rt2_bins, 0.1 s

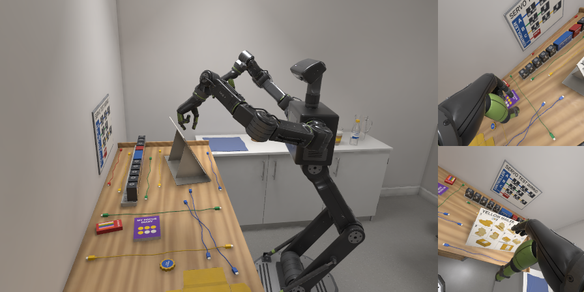R 431 -195 452, -1 0 -100, 100 0 -1, 96, tips 15 -12 123, 21 106 124, 4 106 125, -13 107 122, -28 104 102. L 579 184 393, -9 -7 -99, -99 -5 9, 13, tips 15 -27 124, 15 -66 125, 6 -44 75, -10 -40 66, -22 -39 59. Base. Camera 430 1444 781, 1 -94 -35, -100 -3 3

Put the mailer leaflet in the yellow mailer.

0 128 126 128 128 128 128 0 128 128 128 128 128 128 128 128 128 128 128 128 128 128 128 128 126 128 128 128 128 220 128 128 128 128 128 128 128 128 128 128 128 128 128 128 128 139 120 122
